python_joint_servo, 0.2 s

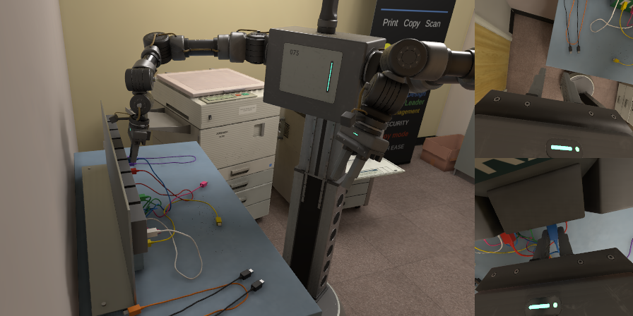R joints 86 56 -103 96 -69 -15 159, 533 -445 183, 18 -10 -98, -50 -87 0, 17. L joints 115 55 -105 116 -72 5 123, 529 321 390, 30 -17 -94, -50 -87 -1, 32. Torso joints 919. Base. Camera 1292 590 789, -72 -54 -43, -62 78 6
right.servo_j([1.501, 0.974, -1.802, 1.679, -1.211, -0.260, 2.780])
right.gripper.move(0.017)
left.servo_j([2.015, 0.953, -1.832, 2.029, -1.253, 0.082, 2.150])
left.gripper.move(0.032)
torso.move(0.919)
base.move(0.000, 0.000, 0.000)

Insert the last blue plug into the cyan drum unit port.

right.servo_j([1.496, 0.965, -1.800, 1.628, -1.191, -0.253, 2.738])
right.gripper.move(0.000)
left.servo_j([2.013, 0.946, -1.833, 2.021, -1.252, 0.082, 2.149])
